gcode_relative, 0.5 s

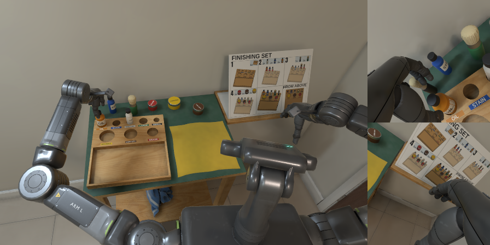R 422 -256 224, 0 0 -100, 100 0 0, 96, tips 15 -12 123, 21 106 124, 4 106 125, -13 107 122, -28 104 102. L 622 459 115, 1 -1 -100, -100 -2 -1, 56, tips 15 -11 125, 24 -81 126, 6 -82 125, -10 -41 60, -22 -40 55. Base. Camera -89 177 842, 66 -7 -75, -6 -100 5

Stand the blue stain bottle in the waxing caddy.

T1 G91 G1 X0.4 Y-0.4 Z-0.3
T2 G91 G1 X60.7 Y-27.4 Z8.0 A0.1 B-0.2 C5.1 S55.6
T2 M100 (thumb) -0.4 -1.7 0.0
T2 M100 (middle) 1.1 -0.4 0.1
T2 M100 (ring) 0.1 1.2 4.8
T2 M100 (little) 0.7 1.5 5.2
